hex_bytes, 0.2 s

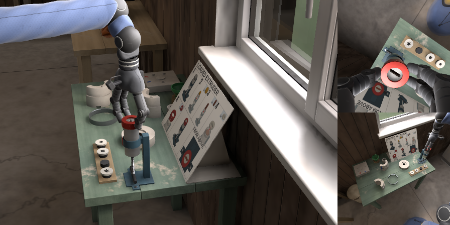R -121 757 1390, 0 100 0, -65 0 76, 49, tips 0 -36 176, 15 36 178, -15 36 178. Base. Camera 990, 0 47 88, 100 0 0

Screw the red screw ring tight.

80E7F7806800806C3EC62800800800800800800800800800800800800
